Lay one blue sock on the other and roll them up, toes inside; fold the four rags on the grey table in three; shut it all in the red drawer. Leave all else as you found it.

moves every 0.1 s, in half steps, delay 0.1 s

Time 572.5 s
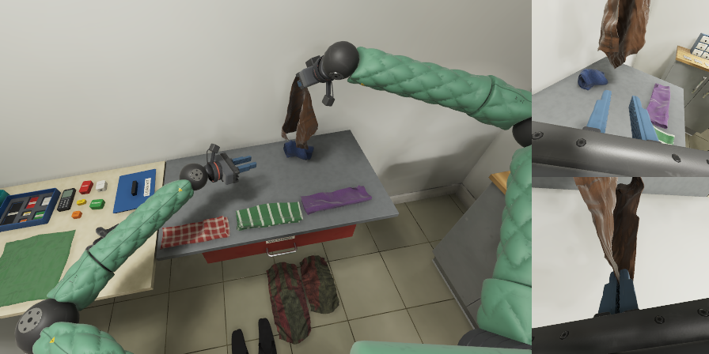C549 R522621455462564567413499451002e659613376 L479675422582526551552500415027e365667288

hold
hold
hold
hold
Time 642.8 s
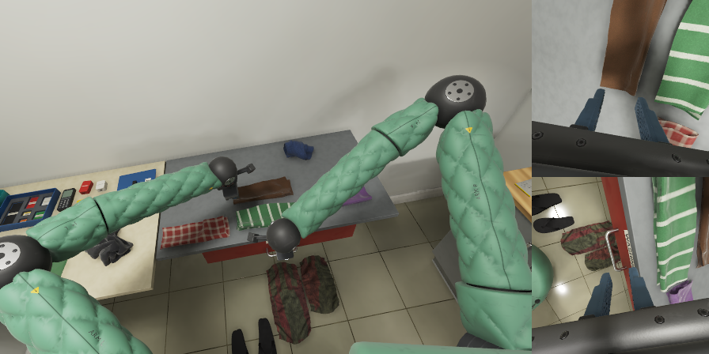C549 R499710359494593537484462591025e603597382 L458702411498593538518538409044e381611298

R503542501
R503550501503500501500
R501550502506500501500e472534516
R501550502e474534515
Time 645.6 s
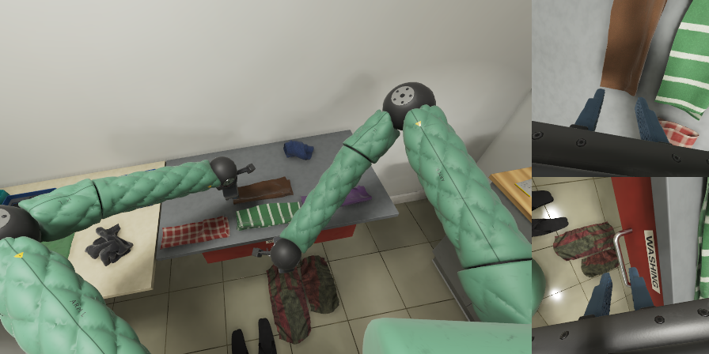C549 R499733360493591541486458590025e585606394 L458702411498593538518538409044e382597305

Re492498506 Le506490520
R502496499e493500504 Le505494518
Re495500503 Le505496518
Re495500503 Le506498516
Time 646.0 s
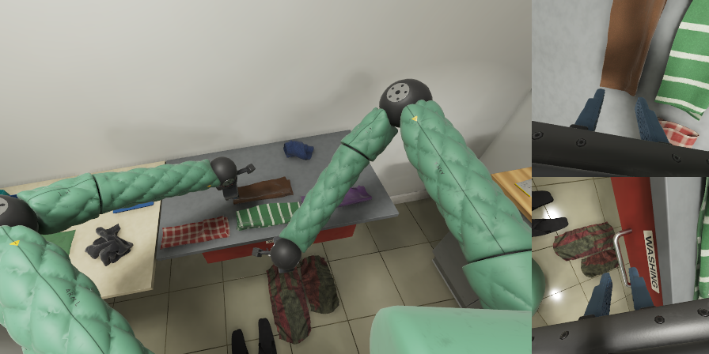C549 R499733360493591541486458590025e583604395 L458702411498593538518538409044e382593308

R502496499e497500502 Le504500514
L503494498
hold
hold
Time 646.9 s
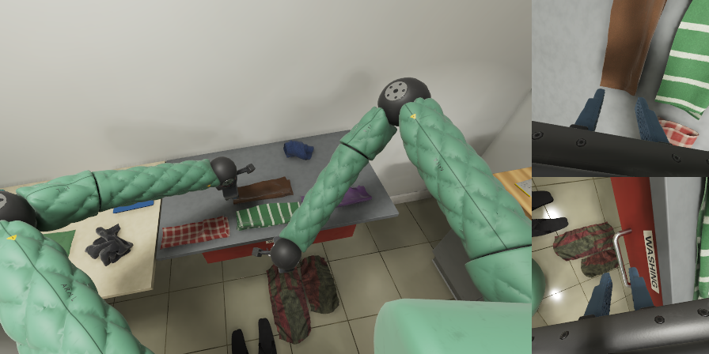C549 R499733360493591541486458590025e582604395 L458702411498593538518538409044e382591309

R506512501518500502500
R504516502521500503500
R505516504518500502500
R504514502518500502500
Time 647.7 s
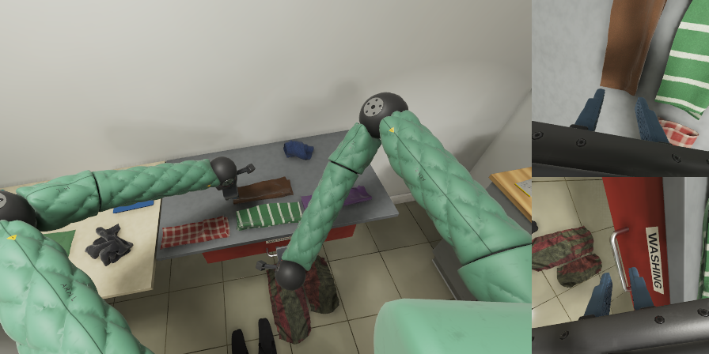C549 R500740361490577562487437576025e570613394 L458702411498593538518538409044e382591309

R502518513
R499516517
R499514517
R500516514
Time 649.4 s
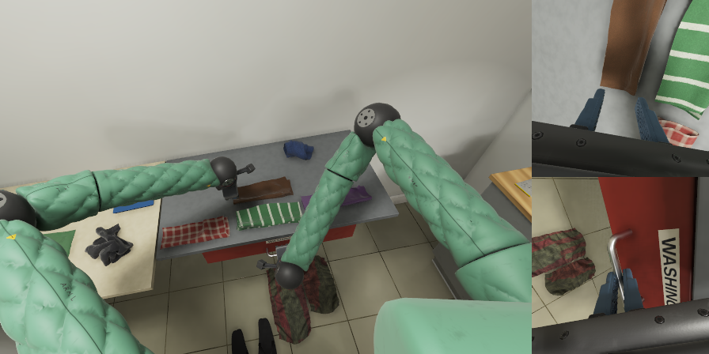C549 R500749369489574566488433573010e569620394 L458702411498593538518538409044e382591309

R500496500500500500495
R500496500501500502495
R502496499501502502495
hold
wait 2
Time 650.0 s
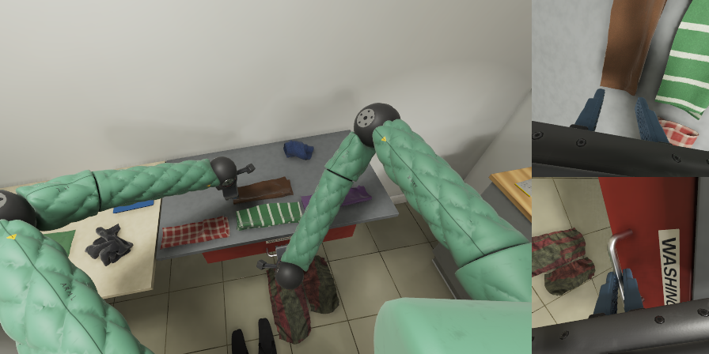C549 R500749369490574566488433573010e569620394 L458702411498593538518538409044e382591309

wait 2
R501496497
R502496492
R502496489499502503500
R503496483
R503496476 L503496498
R505496468
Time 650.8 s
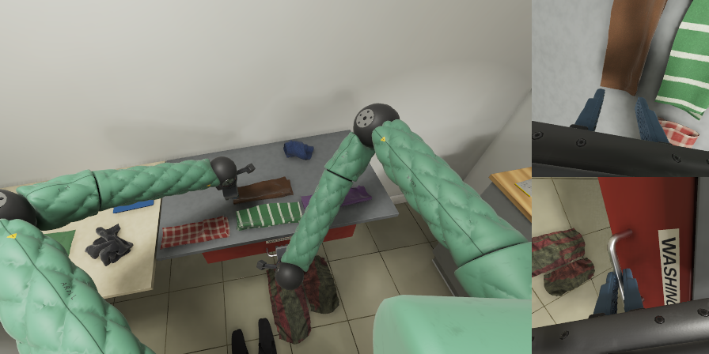C549 R500749368489574567488432573010e569620394 L458702411498593538518538409044e382591309

R506496462
R506496462
R506496462497500502500
R506496462
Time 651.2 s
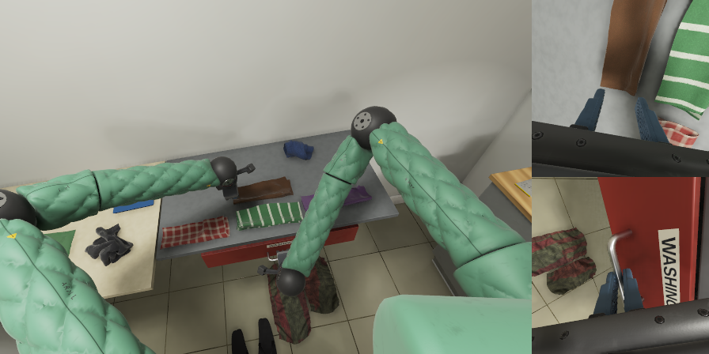C549 R500749364489573567488432572010e568622394 L458702411498593538518538409044e382591309

R507496460
R507496457
R506496455
R507496452
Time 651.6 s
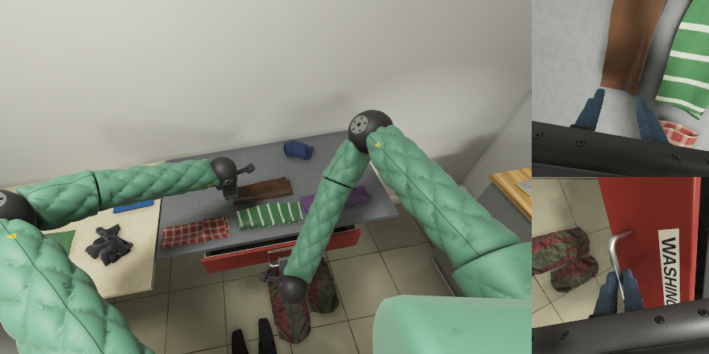C549 R501749358489573567488432572010e566624393 L458702411498593538518538409044e382591309

R506496451
R506496451
R507496452
R507496452
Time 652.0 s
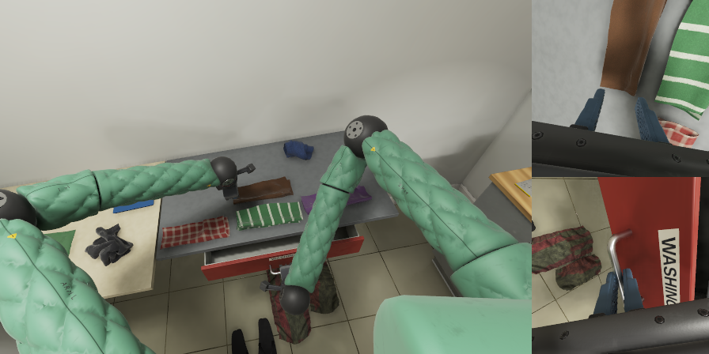C549 R503749351489573567488432572010e563628392 L458702411498593538518538409044e382591309

R507496452
R507496452
R507496452
R506496451
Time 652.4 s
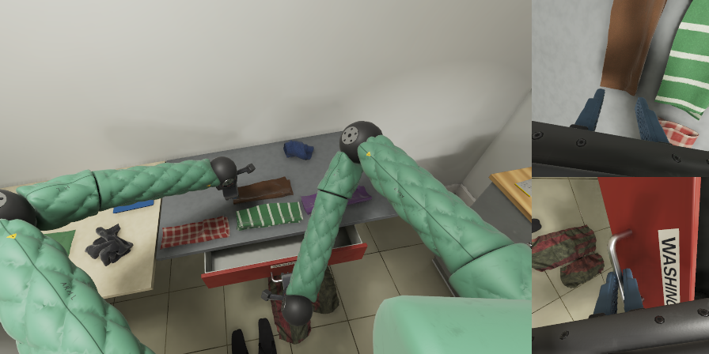C549 R504749343489573567488432572010e561632391 L458702411498593538518538409044e382591309

R505496453
R505496453
R505496453
R504496452
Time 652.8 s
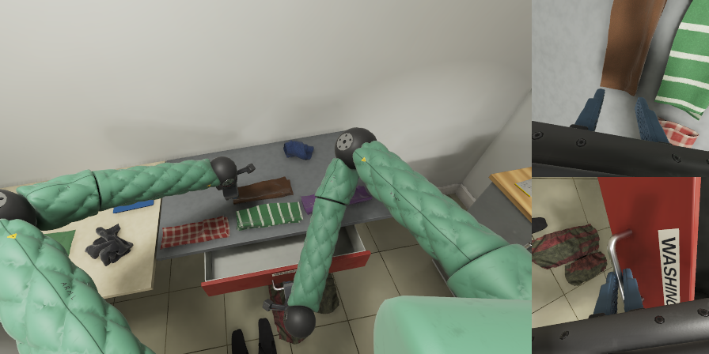C549 R505749336490574567488432573010e557636390 L458702411498593538518538409044e382591309

R504496452
R504496452
R504496459497498502500
hold
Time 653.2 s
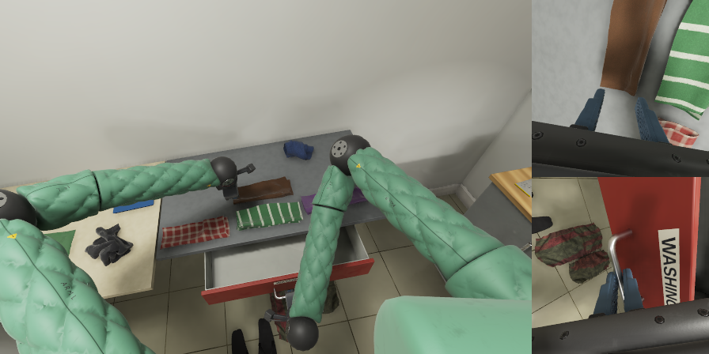C549 R506749329490573567488432572010e554640388 L458702411498593538518538409044e382591309

hold
hold
R499496484
R500496478
R502496474494498502500
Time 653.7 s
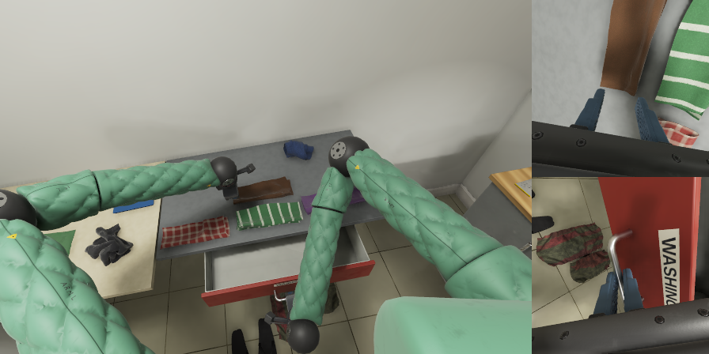C549 R506749328490574567488432572010e553641388 L458702411498593538518538409044e382591309

R501496473
R502496474494500502500
R501496473492500503500
R502496474
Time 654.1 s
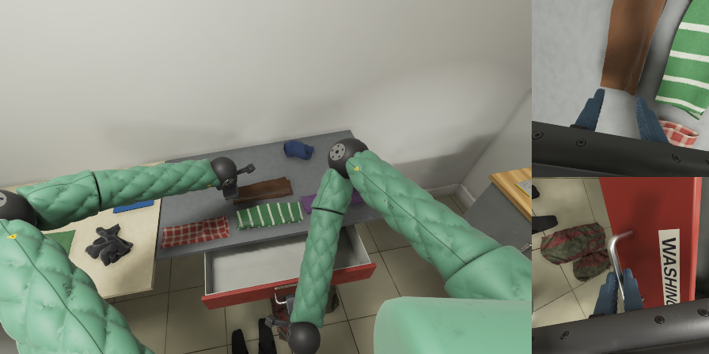C549 R507749326490575565487434574010e553643387 L458702411498593538518538409044e382591309

R502496474494498502500
R501496473492498503500
R501496473
R502496474494500502500
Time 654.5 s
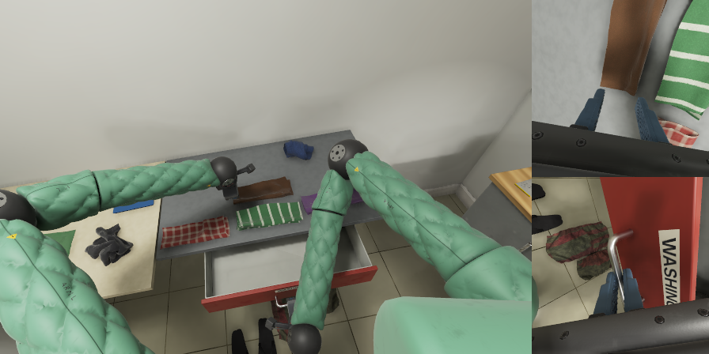C549 R507749323490576564487436575010e553644387 L458702411498593538518538409044e382591309

R502496474494500502500
R502496474492500503500
R502496474
R502496474494500502500e503502501
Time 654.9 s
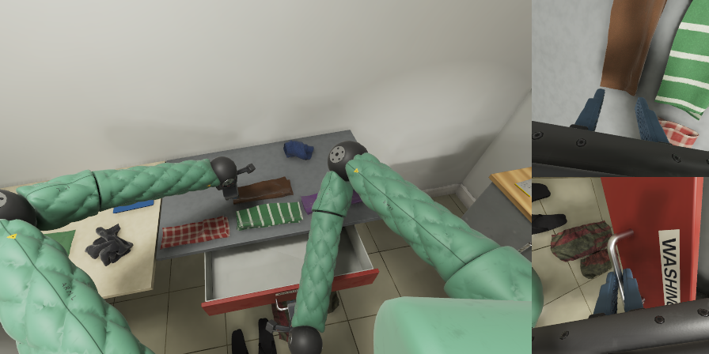C549 R508749320490578562487437577010e553645387 L458702411498593538518538409044e382591309

R504496473494500502500e503502501
R504496473492500503500e504502499
R504496473e506504501
R502496474494500502500e511506505
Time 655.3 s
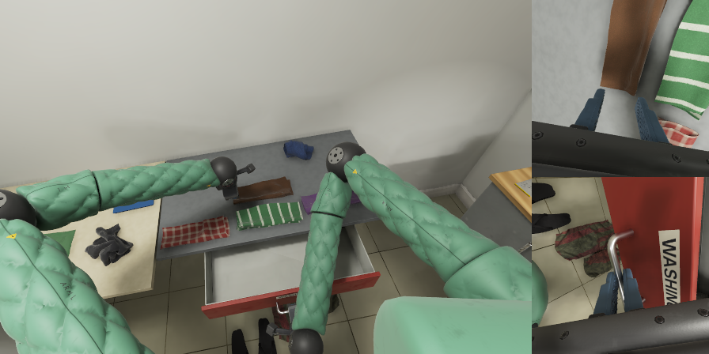C549 R508749318490579560487439578010e552646386 L458702411498593538518538409044e382591309

R502496474492500503500e512506504
R502496474492500503500
R504496473
R504496473494500502500
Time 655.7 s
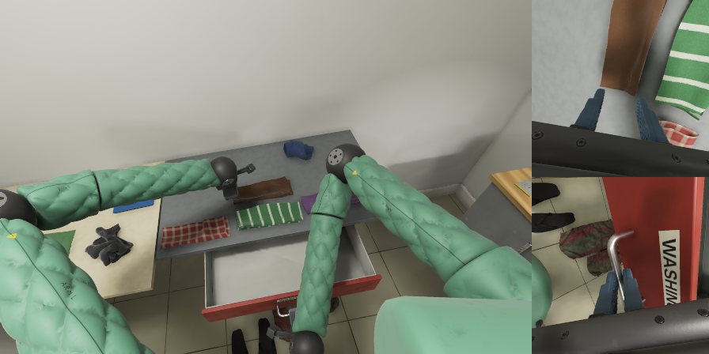C549 R508749315490580559487441579010e552647386 L458702411498593538518538409044e382591309

R504498473492500503500
R502498474492500503500
R503498476492500503500
R503498476492500503500
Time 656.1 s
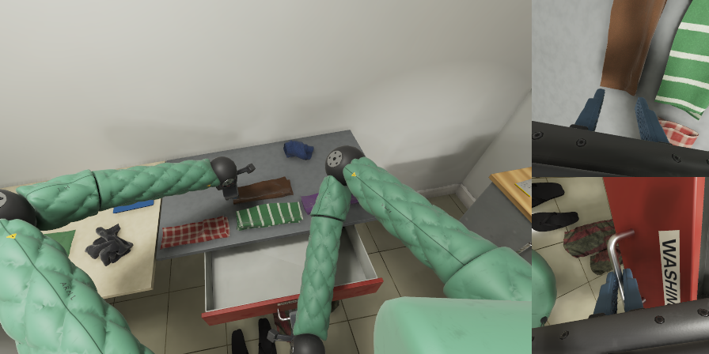C549 R509749313491582557486442580010e551648386 L458702411498593538518538409044e382591309

R504498473492500503500
R504498473492500503500
R505498475492500503500
R505498475
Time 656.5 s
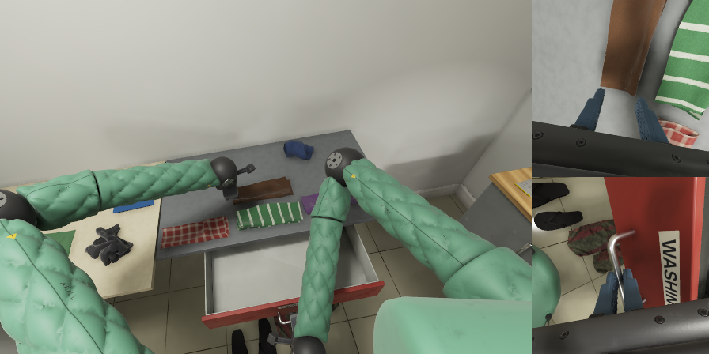C549 R509749310491583555486444582010e551650385 L458702411498593538518538409044e382591309

R505498475492500503500
R505498475
R505498475493500500500
R505498475491500501500
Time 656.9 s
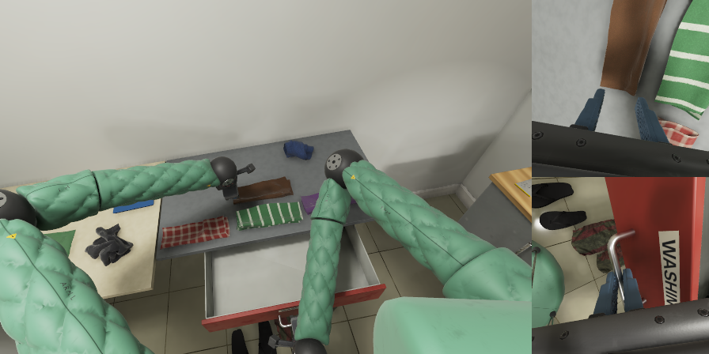C549 R510749307491584553486446583010e551651385 L458702411498593538518538409044e382591309

R505498475
R505498475494500502500
R505498475494500502500
R505498475491500501500
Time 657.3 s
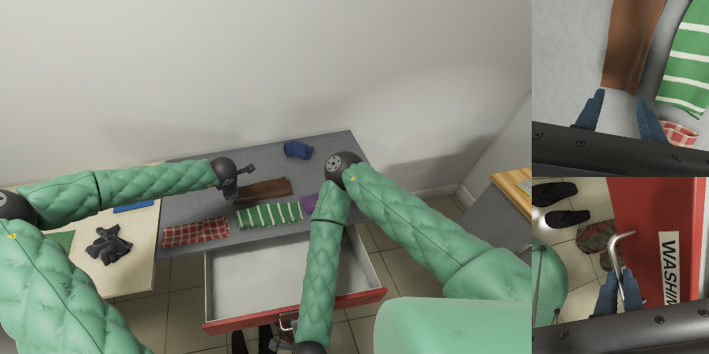C549 R510749305491585552486448584010e551652384 L458702411498593538518538409044e382591309

R505498475
R505498475
R505498475494500502500
R505498475491500501500
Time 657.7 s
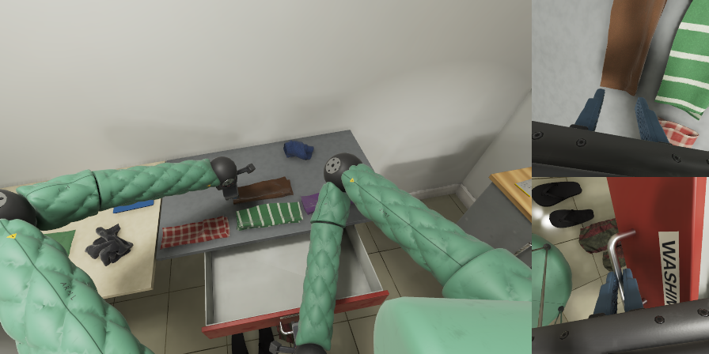C549 R511749302491586550485449585010e550654384 L458702411498593538518538409044e382591309

R505498475
R505498475492502503500
R507498474491502501500
R506498477
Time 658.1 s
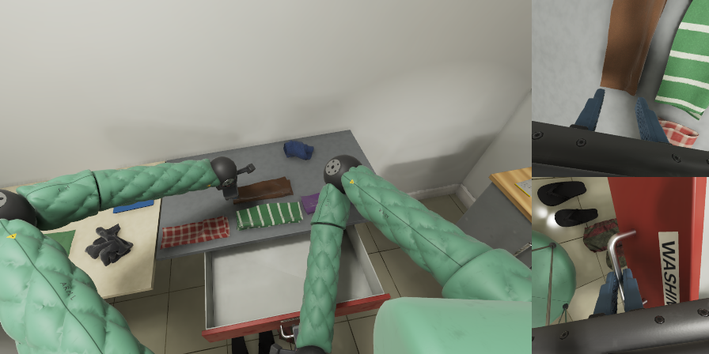C549 R511749300492588547485452586010e550655384 L458702411498593538518538409044e382591309

hold
hold
hold
R502498489497500502506
R503498491497502502510
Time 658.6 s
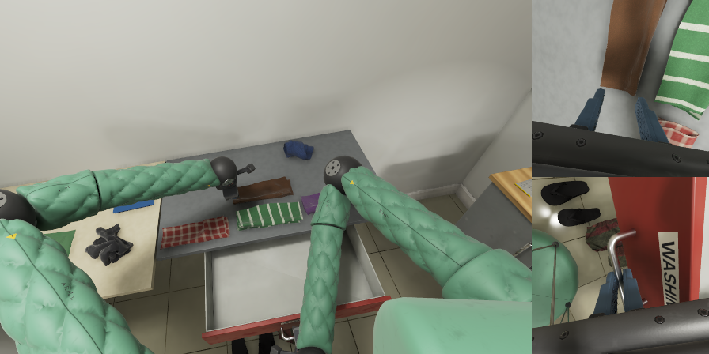C549 R511749299492588547485453587010e550656383 L458702411498593538518538409044e382591309

R503500491496502501503
R503500498
R502500503
R504502499498500501512
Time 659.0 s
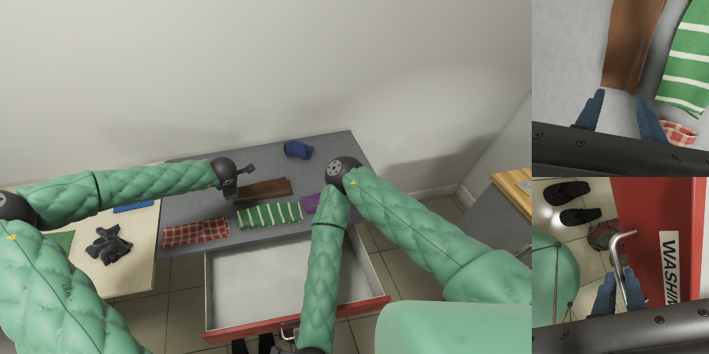C549 R511749298492589546486454588014e551656384 L458702411498593538518538409044e382591309

R504502499
hold
R504490495497502499500e508490504
R505476489e504484507
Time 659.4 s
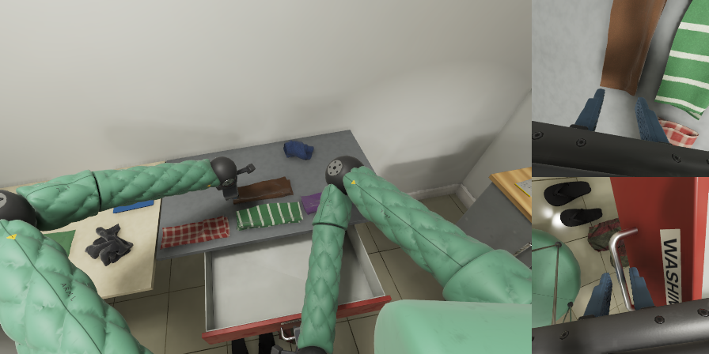C549 R512749298491589545486454588026e552657384 L458702411498593538518538409044e382591309

R504470485497500499500e503484505
R504470485497500499500e506488506
R504474488497500499500e506486506
R503484491
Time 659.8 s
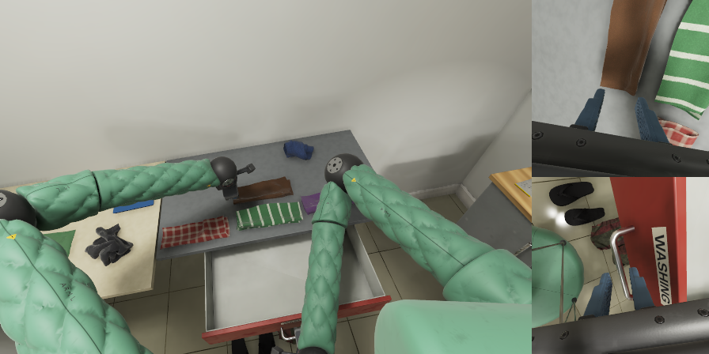C549 R512744295492590543486456589026e551655384 L458702411498593538518538409044e382591309

hold
R502498499
hold
hold
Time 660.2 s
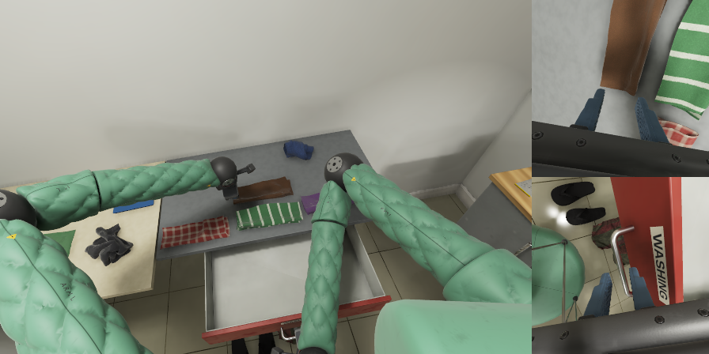C549 R512742295492590542486457589026e551654384 L458702411498593538518538409044e382591309

hold
hold
hold
R503500498
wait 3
R502496499
R502490499 L502498499
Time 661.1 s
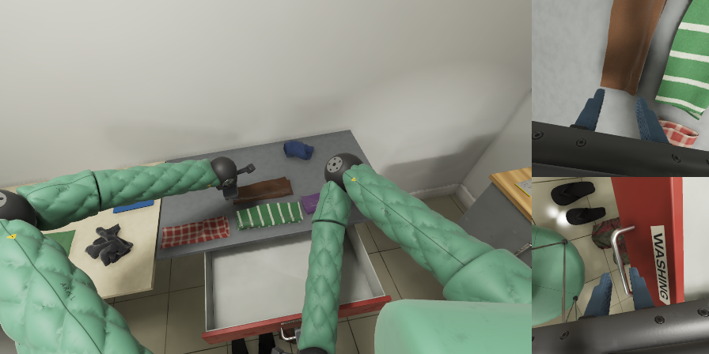C549 R513743295492590542486457589026e551654384 L458702411498593538518538409044e382591309

R502484499e511480505 Le505502511
R502478499e511472505 Le506498516
R502472499e509466506 L503498498e507496517
R503470498e509464506 Le507498517
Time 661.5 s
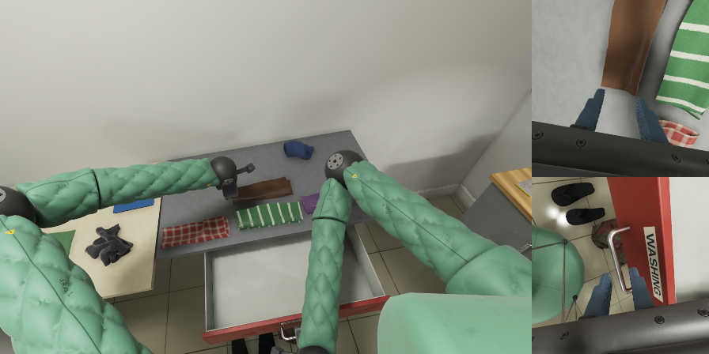C549 R512739295492590542486457589026e551651384 L458702411498593538518538409044e382589310

R503464498e509460506 Le507494517
R502460499e509456506 Le507492517
R501458497e509456506 Le507494517
R501458497e511456505 Le508494519
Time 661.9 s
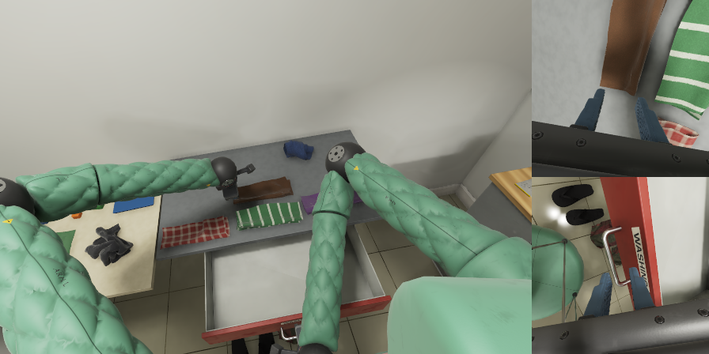C549 R513731295492590542486457589026e551643384 L458702411498593538518538409044e383586312

R502458499e511452505 Le508492519
R503464498e511456505 L503496498e509492518
R503466498e509460506 Le508494516
R502470499e509466506 L502496499e507498514
